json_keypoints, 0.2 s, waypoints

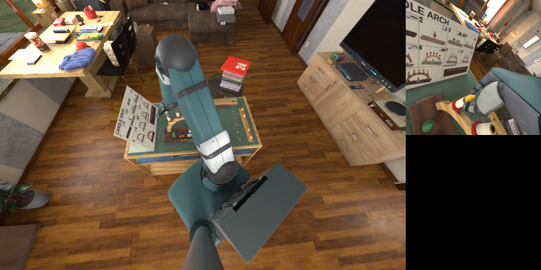R 574 -43 1002, 0 0 -100, 99 -11 0, 10, tips 15 29 124, 15 65 125, 7 44 74. Base. Camera -8 131 1709, 38 -31 -87, -63 -77 0
{"arm": {"points": [574.3, -43.5, 1121.6, 559.5, -41.7, 1001.6, 589.2, -45.2, 1001.6], "thumb": [15.2, 29.3, 124.1], "index": [15.0, 64.9, 125.1], "middle": [6.6, 43.6, 74.4]}, "base": [0.0, 0.0, 0.000]}

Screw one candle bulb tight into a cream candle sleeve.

{"arm": {"points": [574.3, -43.7, 1121.7, 562.4, -42.1, 1001.7, 586.4, -44.8, 1001.8], "thumb": [15.2, 33.3, 124.2], "index": [15.1, 60.8, 125.1], "middle": [6.6, 43.7, 74.6]}}
